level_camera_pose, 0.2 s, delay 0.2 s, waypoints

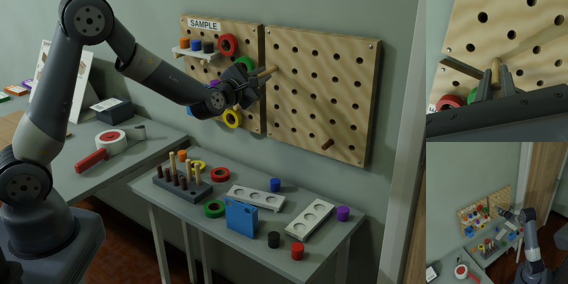R 105 414 1105, 68 -1 74, 53 70 -48, 15. Camera 793, -4 48 87, 100 8 0
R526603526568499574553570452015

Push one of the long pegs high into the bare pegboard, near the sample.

R530603530568500573552570452000
